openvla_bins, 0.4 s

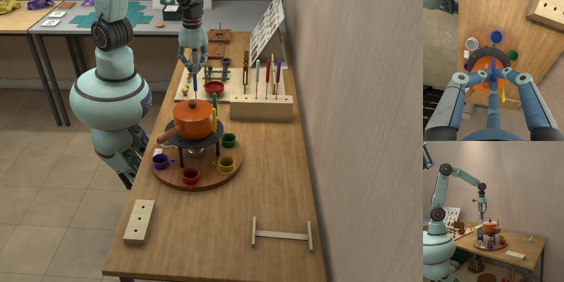R -56 -237 1224, 2 78 63, 94 21 -28, 6, tips 0 -11 145, 10 5 146, -9 5 145. Base. Camera 882, -3 -79 -62

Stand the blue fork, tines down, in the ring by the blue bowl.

129 155 149 128 128 128 31 128 128 128 128 128 128 128 128 128 128 128 128
